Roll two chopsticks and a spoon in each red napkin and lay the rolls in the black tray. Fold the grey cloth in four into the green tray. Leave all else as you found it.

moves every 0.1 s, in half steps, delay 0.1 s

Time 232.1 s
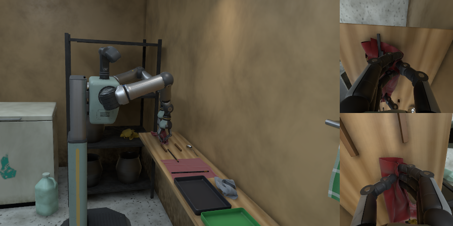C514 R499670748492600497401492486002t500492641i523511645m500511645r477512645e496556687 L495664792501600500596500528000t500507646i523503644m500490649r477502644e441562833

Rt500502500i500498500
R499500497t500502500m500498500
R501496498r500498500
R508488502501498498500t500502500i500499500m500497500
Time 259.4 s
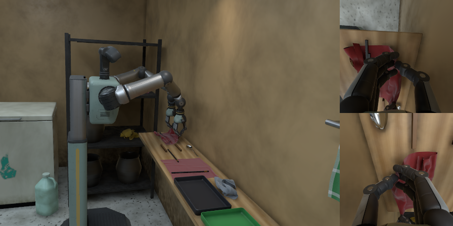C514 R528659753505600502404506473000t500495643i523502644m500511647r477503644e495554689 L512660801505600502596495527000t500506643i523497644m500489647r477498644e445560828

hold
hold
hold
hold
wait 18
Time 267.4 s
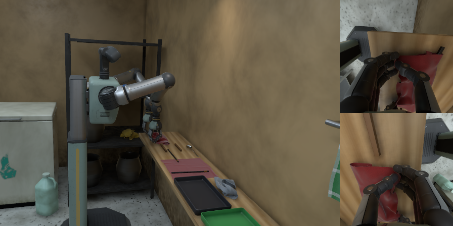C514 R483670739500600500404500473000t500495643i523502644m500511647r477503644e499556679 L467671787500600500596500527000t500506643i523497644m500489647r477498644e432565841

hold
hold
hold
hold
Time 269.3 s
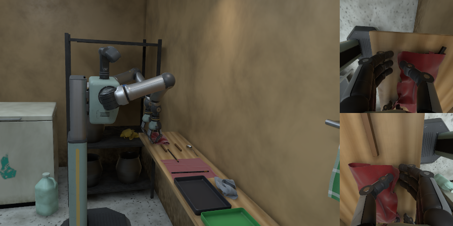C514 R483670738500600500404500473013t500484645i523515647m500515646r477514647e499556679 L466671786500600500596500527015t500517645i523485647m500485646r477485647e432565841

hold
Rt500497500i500502500m500502500r500503500 L498496499t500501500i500499500r500499500
R498498499m500503500 L500488500
R498488499i500502500 L502478501t500501500i500499500m500499500r500499500
R503476499t500496500i500504500m500504500r500503500e492476494 L505466504
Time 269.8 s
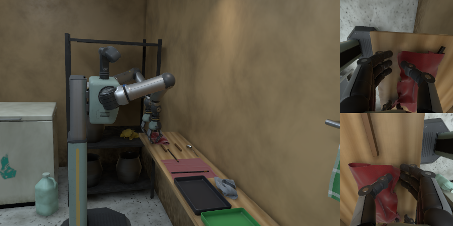C514 R483670739500600500404500473019t500481645i523517647m500517646r477518647e499555679 L467669787500600500596500527018t500519645i523483647m500483646r477483647e431564841

R504468500t500498500i500502500m500502500r500502500 L508464511
R506468501t500495500i500505500m500505500r500505500 L514470518500504500500
R513472502t500498500i500502500m500502500r500502500 L526480534500508500500
R522480504t500495500i500504500m500504500r500504500 L540484556500514500500
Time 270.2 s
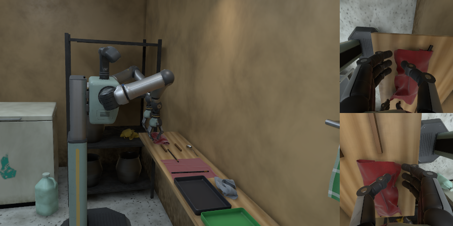C514 R484664739500600500404500473024t500478645i523520647m500521647r477520647e497551677 L469663789500600500596500526019t500519645i523482647m500482646r477482647e428561842

R531486506t500498500i500501500m500501500r500501500 L546488566500516500500
R538488505t500495500i500504500m500504500r500504500 L546492566501516498500e490492502
R542488504t500498500i500502500m500502500r500502500 L545504559503514499500
R544490505t500496500i500505500m500505500r500505500 L542520551503514499500
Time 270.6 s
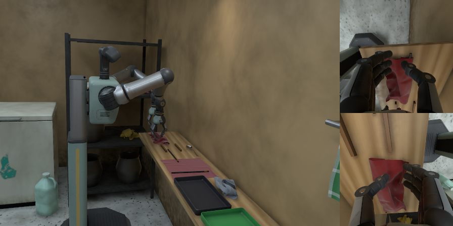C514 R492659740500600500404500473033t500474646i523524647m500524647r477524647e497549675 L480660805500600500599500514019t500519645i523482647m500482646r477482647e424560844

R542492504t500499500i500502500m500501500r500502500 L539532545500512500500
R535494506t500496500i500504500m500504500r500504500 L535534539500508500500
R525496503t500493500i500507500m500506500r500507500 L523528526501506498500
Rt500490500i500510500m500510500r500510500 L508514511
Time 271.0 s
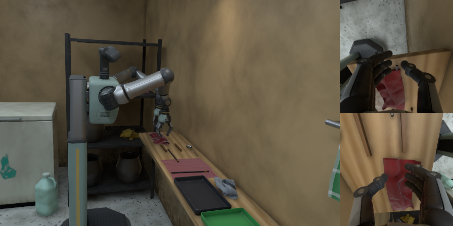C514 R500657742500600500404500473040t500471646i523528647m500528647r477528647e497549675 L488666814499600499600501506019t500519645i523482647m500482646r477482647e428564843

R499500497t500488500i500511500m500511500r500511500 L500502500
hold
hold
Rt500497499
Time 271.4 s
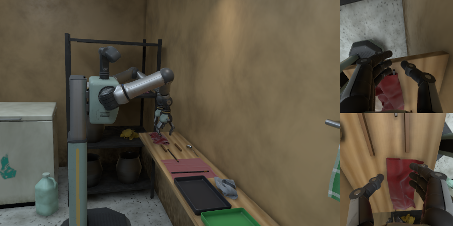C514 R501657742500600500404500473060t500460646i523539647m500538647r477539647e497549675 L489667815500600500600500505019t500519645i523482647m500482646r477482647e428564843

L501502498
L504512497
L508522497
L510524498
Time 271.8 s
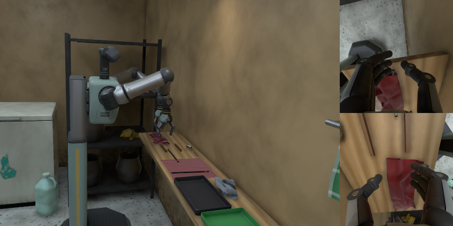C514 R501657742500600500404500473064t500458645i523540647m500540647r477540647e497549675 L489668815500600500600500505019t500519645i523482647m500482646r477482647e428564843

L511524496
L508514493
L503504488
L501500485
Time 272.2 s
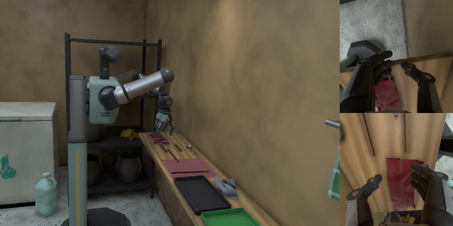C514 R501657742500600500404500473064t500458645i523540647m500540647r477540647e497549675 L492673814500600500600500505019t500519645i523482647m500482646r477482647e431567842

L501502483
L502502481
L503500479
L504500482
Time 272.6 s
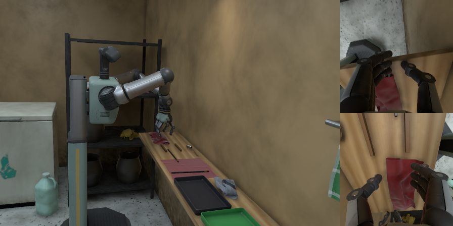C514 R501657742500600500404500473064t500458645i523540647m500540647r477540647e497549675 L492673811500600500600500505019t500519645i523482647m500482646r477483647e434567840

L502500486
hold
hold
hold
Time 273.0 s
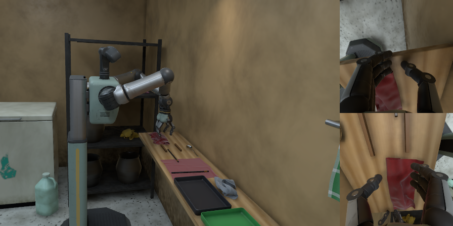C514 R501657742500600500404500473064t500458645i523540647m500540647r477540647e497549675 L493673808500600500600500505019t500519645i523482647m500482646r477483647e435567840

L499502497
hold
Rt500501500m500499500 L497494501t500501500i500499500m500499500r500499500
R498504499t500505500i500498500m500498500r500498500 L496484505e494482499
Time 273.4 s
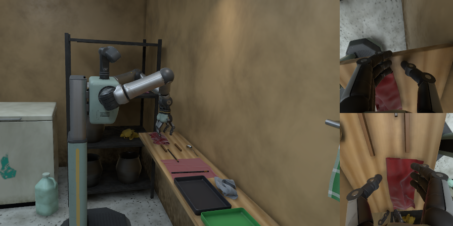C514 R501657742500600500404500473064t500458645i523540647m500540647r477540647e497549675 L493673808500600500600500505019t500519645i523482647m500482646r477483647e435567840

R496506498503500499500t500502500i500499500m500499500r500499500 L495476506500498500500t500502500i500498500m500498500r500498500e491480500
R495506496t500504500i500496500m500497500r500496500 L496470503500496500500m500499500
R495508496503500499500t500505500i500495500m500495500r500495500 L495466491499492497500t500503500i500497500m500497500r500497500
R495508497504500497500i500495500m500495500r500495500 L492460470498490495500
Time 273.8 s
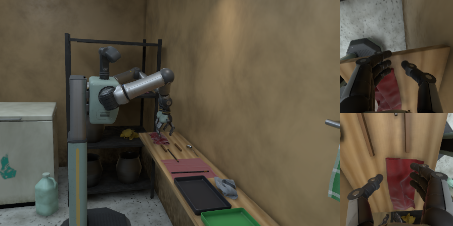C514 R501658742500600501404501473060t500460645i523539647m500538647r477539647e497550675 L493668810500600500600500507022t500521645i523481647m500481646r477481647e433564840

R496508498504500497500t500505500i500495500m500495500r500495500 L490464451498488495500t500503500i500497500m500497500r500497500
R497508496t500502500i500499500m500499500r500499500 L486474440499486493500t500503500r500497500
R495510496503500499500t500505499i500497499m500497499r500497499 L486488431497486492500t500503500i500498500m500498500
R495510497504500497500t500502500i500497500m500497500r500496500 L486498427497488492500i500498500m500498500r500498500
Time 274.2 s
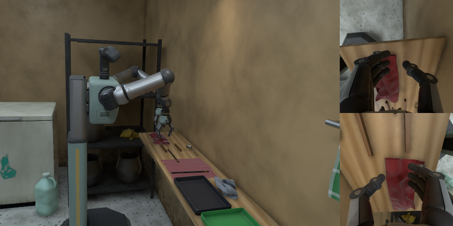C514 R500660742502600503404502473051t500465645i523533647m500533647r477533647e498551674 L491660800505600499599495516028t500524645i523478647m500478647r477478647e431561840

R496508498504500497500t500505500i500495500m500495500r500495500 L487504425499490493500t500502500i500498500m500497500r500498500
R497508496t500504500i500495500m500495500r500495500 L487506419502492492500m500498500e536492471
R497508496503500499500t500504500i500495500m500495500r500495500 L488506423502492492500t500502500i500498500m500498500r500498500e538490467
R497506496t500504500i500495500m500495500r500495500 L489504435499494493500
